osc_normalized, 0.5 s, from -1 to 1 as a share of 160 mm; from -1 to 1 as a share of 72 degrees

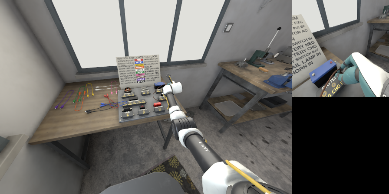R 756 -382 71, 63 33 -70, 51 -86 5, 0, tips 17 38 125, 17 53 125, 6 44 72, -10 41 64, -22 39 58. Base. Camera 98 -9 594, 72 -20 -67, -25 -97 2

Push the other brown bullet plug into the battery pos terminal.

[0.005, 0.003, 0.022, -0.001, -0.004, 0.000, 1.00, 0.000, 0.000, 0.000, 0.000, 0.000, 0.000, 0.000, 0.000, 0.000, 0.000, 0.000, 0.000, 0.000, 0.000, 0.000, 0.000, 0.000, 0.000]
